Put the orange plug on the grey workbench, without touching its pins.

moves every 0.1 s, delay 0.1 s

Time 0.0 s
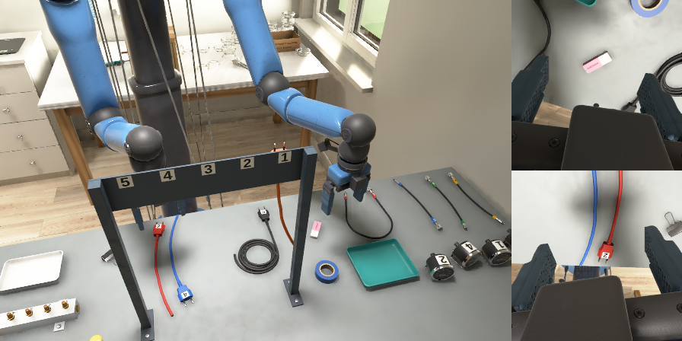C541 R441675407500600500411500455094e396641468 L557675418500600500411500455094e513626484

hold
R502498500499500499500
R505495500497500499497
R510491500493501498500
R516486500489502496497
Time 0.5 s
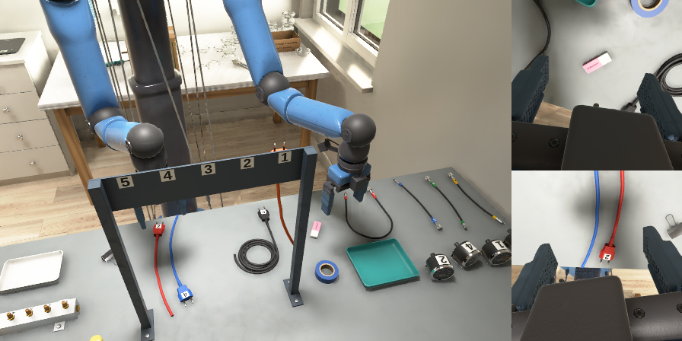C541 R443673406501600496411499455091e396641468 L557675418500600500411500455094e513626484

R521482501486502494500
R524479501484502494500
R525478500483502494500
R524478500483502493495
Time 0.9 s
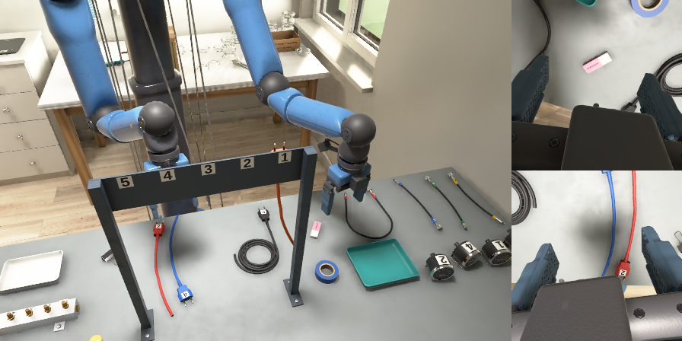C541 R453665407509596474409497458088e395642472 L557675418500600500411500455094e513626484

R524478500483502493500
R525477500483502493497
R525476500483502493500
R525476500483502494497
